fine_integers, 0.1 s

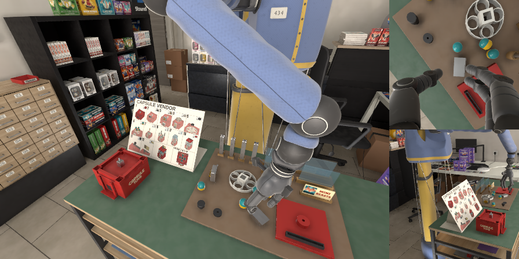R 720 -196 115, -11 -9 -99, -51 86 -2, 51, tips 0 -38 177, 15 36 178, -15 36 178. Base. Camera 1083 -393 650, -84 -4 -55, -3 100 -2
71991,-19574,11515,8008,-29039,922,5088,0,-3759,17683,1517,3586,17836,-1517,3573,17780,0,0,0

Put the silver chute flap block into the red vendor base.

70980,-18628,8461,8549,-29953,93,5127,0,-3780,17679,1517,3645,17827,-1517,3600,17773,3,1,3
